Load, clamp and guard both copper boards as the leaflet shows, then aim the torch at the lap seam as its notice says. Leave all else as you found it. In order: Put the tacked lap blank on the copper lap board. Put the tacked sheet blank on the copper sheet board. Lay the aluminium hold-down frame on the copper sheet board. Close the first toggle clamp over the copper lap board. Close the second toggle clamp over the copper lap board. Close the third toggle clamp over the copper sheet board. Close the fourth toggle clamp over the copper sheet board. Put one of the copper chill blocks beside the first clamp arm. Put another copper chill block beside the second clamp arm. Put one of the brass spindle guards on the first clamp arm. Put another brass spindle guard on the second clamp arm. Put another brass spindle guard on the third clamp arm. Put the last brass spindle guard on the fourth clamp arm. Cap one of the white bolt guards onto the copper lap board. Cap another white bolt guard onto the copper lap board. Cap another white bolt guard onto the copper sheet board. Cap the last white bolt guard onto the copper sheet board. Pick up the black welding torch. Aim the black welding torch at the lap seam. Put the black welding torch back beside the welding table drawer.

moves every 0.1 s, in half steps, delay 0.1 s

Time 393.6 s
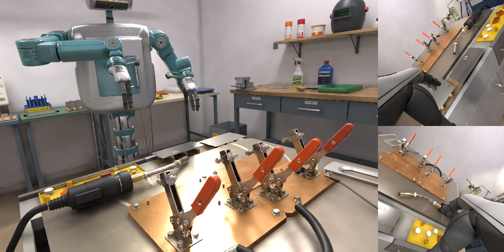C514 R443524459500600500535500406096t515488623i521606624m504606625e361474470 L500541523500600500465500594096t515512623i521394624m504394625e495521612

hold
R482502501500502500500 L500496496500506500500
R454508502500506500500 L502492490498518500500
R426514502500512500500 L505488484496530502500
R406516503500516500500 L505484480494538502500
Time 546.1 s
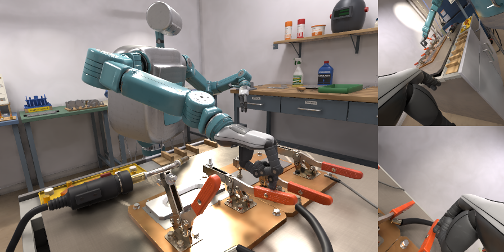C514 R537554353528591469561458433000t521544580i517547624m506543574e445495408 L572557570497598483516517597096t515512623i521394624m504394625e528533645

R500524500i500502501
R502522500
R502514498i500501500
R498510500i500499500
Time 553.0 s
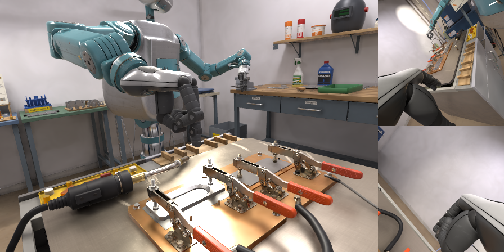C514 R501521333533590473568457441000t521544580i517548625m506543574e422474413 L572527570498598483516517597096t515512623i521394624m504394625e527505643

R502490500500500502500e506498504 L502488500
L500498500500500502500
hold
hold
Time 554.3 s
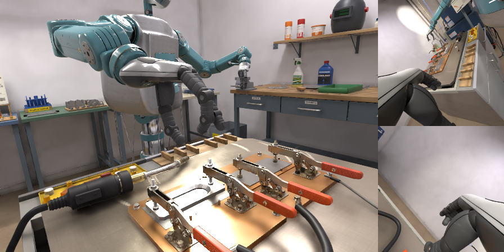C514 R501519333532591473569458441073t516505625i519599626m504586625e423473413 L572525570497598483516518597096t515512623i521394624m504394625e527501642

Rt499493498m500509499
hold
R498500500t500505501i500498501m500498500
R481504513502496502500t500511501i500493501m500491500
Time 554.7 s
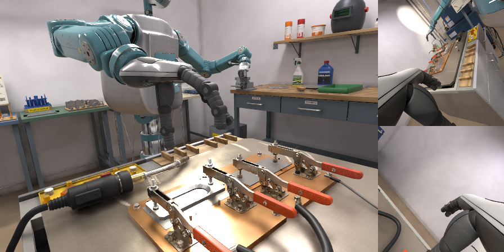C514 R501519333532591473569458441096t515489623i521606624m504605625e423473413 L572525570497598483516518597096t515512623i521394624m504394625e527501642

R458508530502492506500t500516501i500489501m500488500
R446512537502490508500t500513500i500487500m500488500
R444512539504490508500t500511500i500489500m500488500
R448512540506488506500t500506500i500490500m500490500
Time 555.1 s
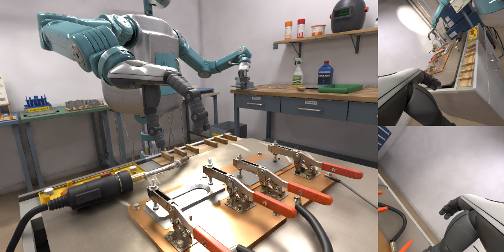C514 R493520338530592474573461444074t515504624i521593626m504593625e415468414 L572525570497598483516518597096t515512623i521394624m504394625e527501642

R444512541506486508500i500495500m500495500
R436514545506486508500t500502500i500501500m500500499
R428514549506488508500t500506500i500499500m500499500
R423516552506486510500t500499500i500500499m500499500
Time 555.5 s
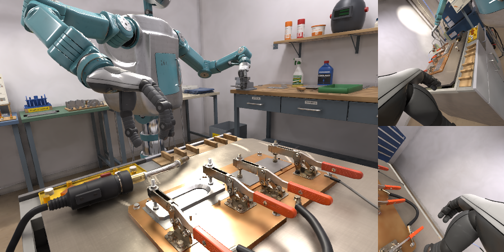C514 R481523347526594480580467450060t515510624i521585626m504585625e407456417 L572525570497598483516518597096t515512623i521394624m504394625e527501642

R421520556506484510500t500503500i500496500m500498500
R415524560505484512500t500498500i500499500m500499500
R413524562507484512500e440494539
R413522562507482512500e438504545
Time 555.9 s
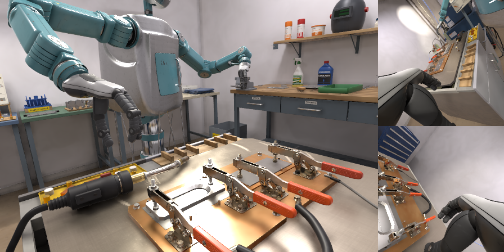C514 R464527359521597485587475458056t515512624i521583625m504584625e394452423 L572525570497598483516518597096t515512623i521394624m504394625e526501642

R413522562507482512500e442510545
R411522562507482514500t500499500e444512549
R411520562507482514500e445516553
R413520562507484512500e451510554
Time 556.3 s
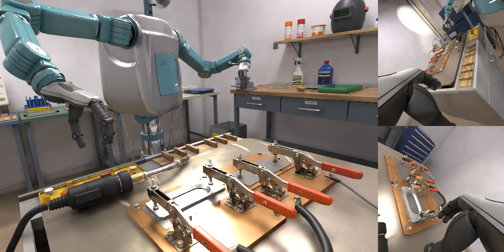C514 R445532373514599492594485469058t515511624i521583625m504583625e381453433 L572525570497598483516518597096t515512623i521394624m504394625e527501642

R413522562507484512500
R415522560505484512500
R419518556505484512500
R436514545506488510500
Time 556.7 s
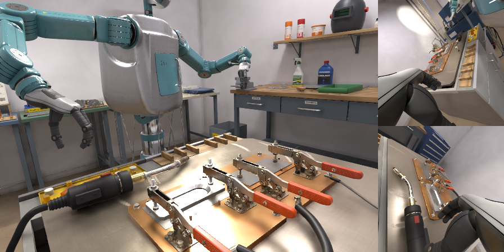C514 R426537386505600497598494480058t515510624i521583625m504583625e372455445 L572525570497598483516518597096t515512623i521394624m504394625e527501642

R457510530504492506500
R479506515502494504500
hold
hold
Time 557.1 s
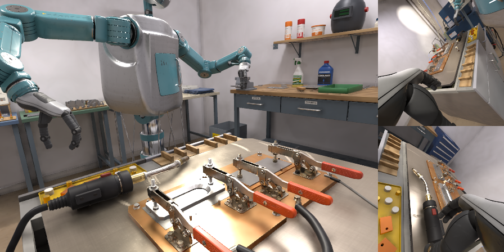C514 R415539394500600499599500487058t515510624i521583625m504583625e368454450 L572525570497598483516518597096t515512623i521394624m504394625e527501642

hold
R496512506500482500500
R489524514500462500500
R487534517500446500500e515530473
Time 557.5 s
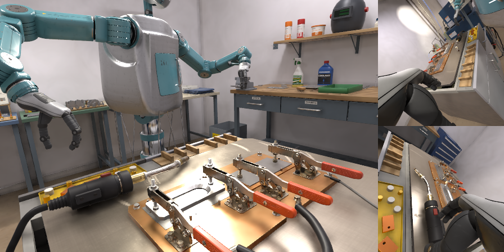C514 R415540394500600500600500492058t515510624i521583625m504583625e369455449 L572525570497598483516518597096t515512623i521394624m504394625e527501642

R485540519500438500500e522528467
R485542519500436500500e528528459
R485542519502434500500
R487542517500434502500
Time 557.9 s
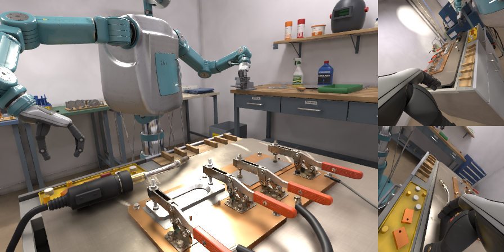C514 R412548398501600500594500535058t515510624i521583625m504583625e373462443 L572525570497598483516518597096t515512623i521394624m504394625e527501642

R487544515500434502500
R487546515500436502500
R489544515500436500500
R489540515500440500500
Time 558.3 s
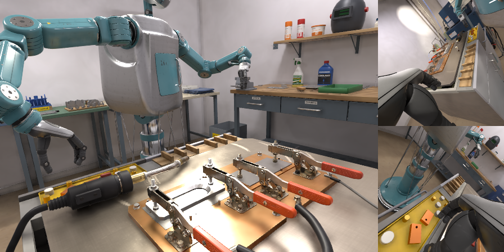C514 R409558402500600500566500575058t515510624i521583625m504583625e381467434 L572525570497598483516518597096t515512623i521394624m504394625e527501642

R489538512500444500500e548496460
R492532508500452502500e565478447
R494528508500460502500e564474453
R496520508500474500500e543488472
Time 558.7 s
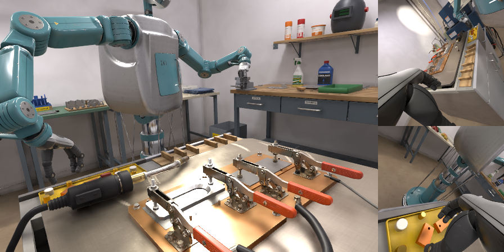C514 R407566404500600500530500595058t515510624i521583625m504583625e391466425 L572525570497598483516518597096t515512623i521394624m504394625e527501642

hold
hold
R500500500
hold
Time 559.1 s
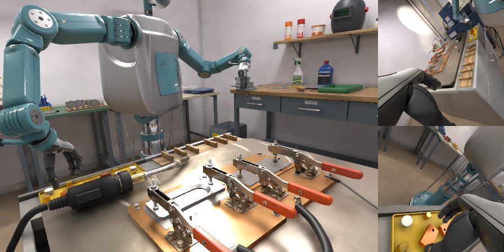C514 R406568405500600500519500598058t515510624i521583625m504583625e397464421 L572525570497598483516518597096t515512623i521394624m504394625e527501642

hold
Re508494492
Re514488491
hold
Re512494493
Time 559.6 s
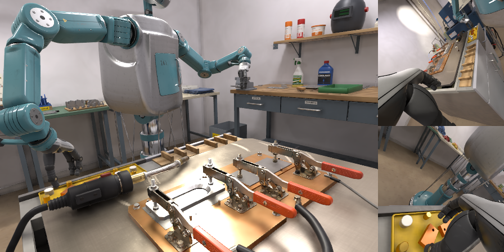C514 R406568405500600500519500598058t515510624i521583625m504583625e398463420 L572525570497598483516518597096t515512623i521394624m504394625e527501642

hold
Re512494495 Le500498500
hold
hold
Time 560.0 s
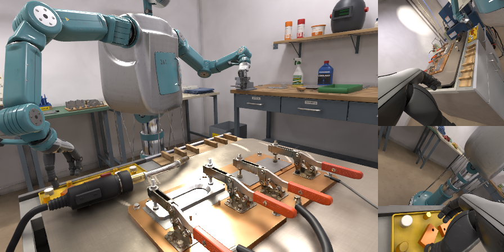C514 R406568405500600500519500598058t515510624i521583625m504583625e401462419 L572525570497598483516518597096t515512623i521394624m504394625e526500642

Re508496496 Le502500500
hold
hold
Re508496496 Le502500500
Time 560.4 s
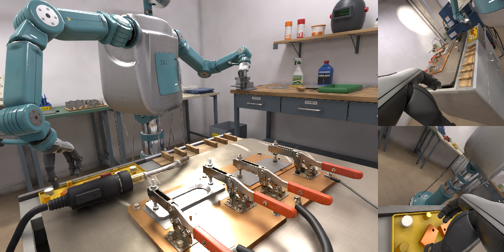C514 R406568406500600500519500598058t515510624i521583625m504583625e402462418 L572525570497598483516518597096t515512623i521394624m504394625e526500643

hold
hold
R500522496
R498542496500498500500
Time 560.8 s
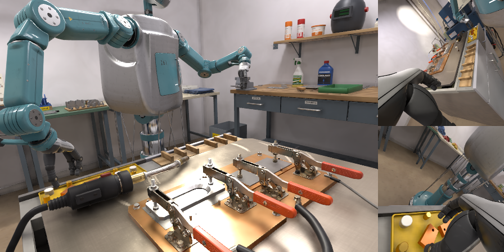C514 R406568406500600500519500598058t515510624i521583625m504583625e403461418 L572525570497598483516518597096t515512623i521394624m504394625e527500643

R500544498
R500532498e512532501
R498520500e498522504
Re492508506
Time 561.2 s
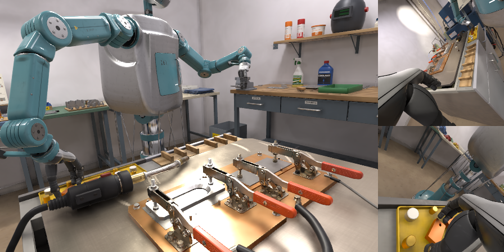C514 R407576405501600501518499598058t515510624i521583625m504583625e407470417 L572525570497598483516518597096t515512623i521394624m504394625e527500643

hold
hold
Rt500501500i500499500
Rt500506500i500494500m500494500
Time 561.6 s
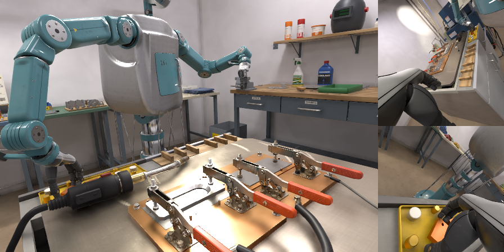C514 R406577405500600500518500598058t515510624i521583625m504583625e406471418 L572525570497598483516518597096t515512623i521394624m504394625e527500643

Rt500512500i500488500m500488500
Rt500512500i500492500m500488500
Rt500501500i500500499m500501500
Rt501510498i500496499m500500499
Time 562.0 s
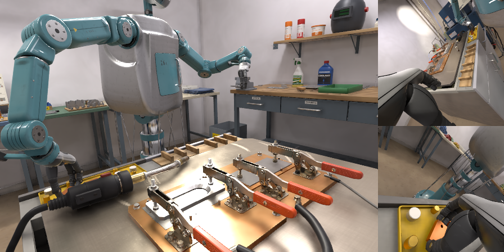C514 R406577405500600500518500598044t515517625i521576625m504576626e406471418 L572525570497598483516518597096t515512623i521394624m504394625e527500643

Rt502521495i499488498m500496498
Rt502524494i499485498m500492498
Rt501526493i499481496m500489497
R502480500i500480496m500488497
R506450500
